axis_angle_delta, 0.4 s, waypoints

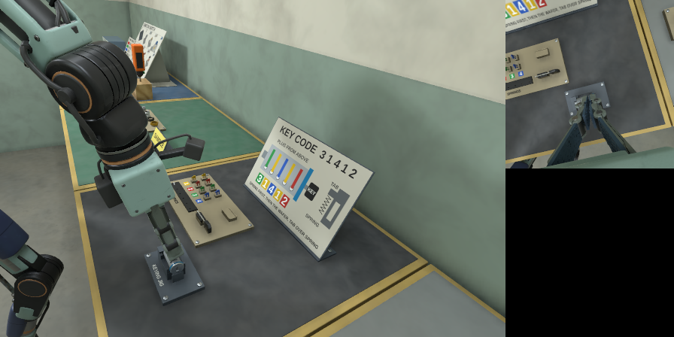R 608 -167 76, 23 13 -97, 50 -87 0, 2. Camera 698 -536 437, 7 87 -49, 100 -3 9

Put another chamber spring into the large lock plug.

position: 0.0 0.0 -0.5; rotation: 0.01 -1.00 0.00 0.7; gripper: 0.0
